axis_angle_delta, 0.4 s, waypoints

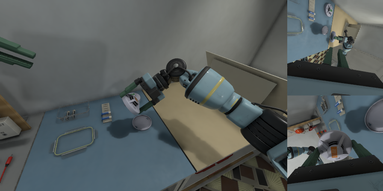R 555 47 170, -25 80 -54, 4 -55 -83, 99. L 490 287 370, 30 -74 -60, 21 -56 80, 18. Base. Camera 212 0 471, 79 0 -61, 0 -100 0

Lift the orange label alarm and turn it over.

right position: -1.6 1.3 5.5; rotation: 0.96 0.26 0.09 26.6; gripper: 8.9
left position: 0.1 -0.7 0.1
base: 0.0 0.0 0.0
